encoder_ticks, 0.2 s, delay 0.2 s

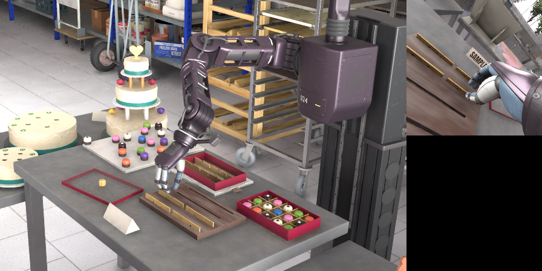R joints 98 12 -118 82 62 -51 80, 599 29 52, 0 0 -100, 99 13 0, 15, tips 12 26 104, 20 53 105, 5 53 105, -8 34 55, -18 33 50. Torso joints 644. Base. Camera 1372 1408 828, -49 -79 -37, -85 52 3
3164,2183,701,2976,2754,1470,2954,15,12,26,104,20,53,105,5,53,105,-8,34,55,-18,33,50,644,0,0,2048

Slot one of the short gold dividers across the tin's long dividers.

3147,2178,698,2966,2737,1476,2963,14,12,26,104,20,53,105,5,52,105,-8,34,55,-18,33,50,644,0,0,2048
